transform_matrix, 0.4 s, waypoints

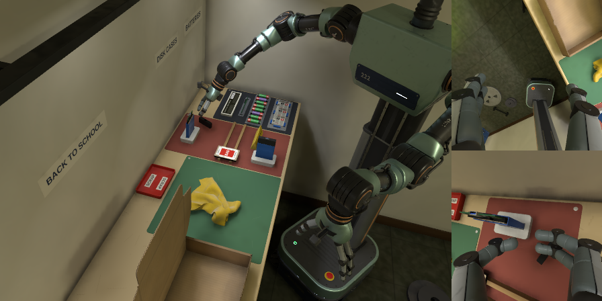R 403 -648 88, 52 -13 -85, -61 -74 -26, 24, tips 0 -21 129, 12 20 130, -12 20 131. L 656 237 318, 0 0 -100, 0 -100 0, 126, tips 0 75 145, 12 -74 147, -12 -74 147. Base. Camera 1181 444 1090, -49 -56 -67, -78 62 6
right matrix: 0.596 -0.615 0.517 0.403 -0.656 -0.744 -0.129 -0.648 0.463 -0.262 -0.846 0.088; gripper: 0.024; thumb: 0.000 -0.021 0.129; index: 0.012 0.020 0.130; middle: -0.012 0.020 0.131
left matrix: 1.000 0.000 -0.002 0.656 0.000 -1.000 0.002 0.237 -0.002 -0.002 -1.000 0.318; gripper: 0.126; thumb: 0.000 0.075 0.145; index: 0.012 -0.074 0.147; middle: -0.012 -0.074 0.147
base: 0.000 0.000 0.000

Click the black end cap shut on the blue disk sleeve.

right matrix: 0.344 -0.920 0.188 0.376 -0.901 -0.380 -0.212 -0.659 0.266 -0.096 -0.959 0.062; gripper: 0.025; thumb: 0.000 -0.021 0.130; middle: -0.012 0.021 0.131
left matrix: 1.000 0.000 -0.001 0.657 0.000 -1.000 0.001 0.237 -0.001 -0.001 -1.000 0.318
base: 0.000 0.001 0.000
